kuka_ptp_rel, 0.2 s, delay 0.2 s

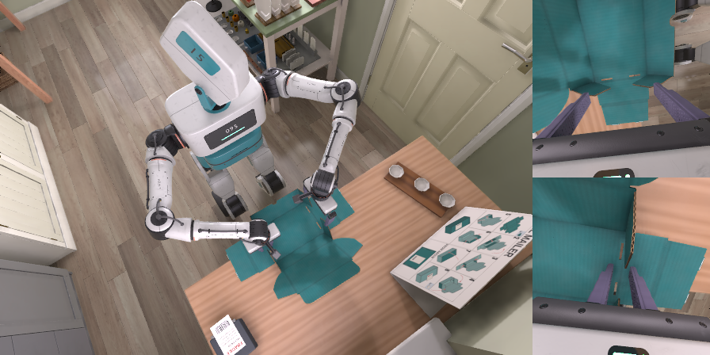R joints 98 25 -107 86 98 -77 61, 504 -110 795, 1 0 -100, -3 -100 0, 32. L joints 112 26 -110 84 111 -82 -38, 510 128 894, 0 0 -100, -100 3 0, 128. Torso joints 260. Base. Camera 742 -133 1954, -39 14 -91, 53 84 -9

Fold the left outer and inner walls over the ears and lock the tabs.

R: PTP_REL {A1 -0.03, A2 -0.05, A3 0.01, A4 -0.13, A5 0.04, A6 -0.02, A7 -0.08}
L: PTP_REL {A1 -0.27, A2 -0.09, A3 -0.07, A4 -0.15, A5 -0.20, A6 0.23, A7 0.14}
L: GRIP(113.6)
